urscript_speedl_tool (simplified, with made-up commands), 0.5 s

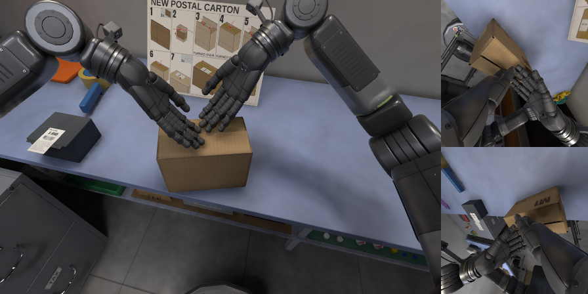R -47 233 334, -89 -3 -46, -6 100 5, 28, tips 55 104 74, 26 144 96, 7 150 105, -18 142 102, -40 124 84. L -26 237 320, 100 -4 1, -4 -99 16, 27, tips 55 -104 74, 29 -142 98, -1 -149 107, -18 -145 98, -40 -123 85. Base. Head -6 44. Camera 1296, 1 77 63, 100 -1 0

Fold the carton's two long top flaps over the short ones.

right: speedl(in_tool([0.030, -0.047, -0.009, 0.00, 0.00, 0.00]), a=5)
right: rq_move(174)
right: set_thumb([0.000, 0.000, 0.000])
right: set_index([0.000, 0.000, 0.000])
right: set_middle([-0.007, 0.007, -0.007])
right: set_ring([0.000, 0.000, 0.000])
right: set_little([0.000, 0.000, 0.000])
left: speedl(in_tool([-0.056, 0.040, 0.005, 0.01, 0.06, 0.10]), a=5)
left: rq_move(173)
left: set_thumb([0.000, 0.000, 0.000])
left: set_index([-0.002, -0.001, -0.001])
left: set_middle([0.008, -0.007, -0.013])
left: set_ring([0.000, 0.000, 0.000])
left: set_little([0.000, 0.000, 0.000])
set_base([0.000, 0.000, 0.000])
set_head([0.00, 0.00])
